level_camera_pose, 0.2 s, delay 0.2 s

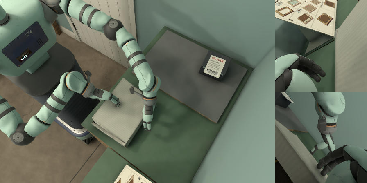R -155 819 341, 31 94 -12, 88 -34 -34, 41, tips 14 10 105, 17 66 105, 3 61 105. L -2 875 264, 0 99 -10, 1 10 99, 43, tips 13 -11 105, 18 -67 105, 3 -67 105. Base. Camera 925, -5 90 43, 100 5 0
R461705335531594488588466466041t500500500i500500500m500500500 L499719316500599490501510599043t500500500i500500500m500500500 B500500500

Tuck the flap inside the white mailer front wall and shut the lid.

R462708335519598493591479465043t499500500i500502500m500506501 L500719316500599490501510599045t500501499
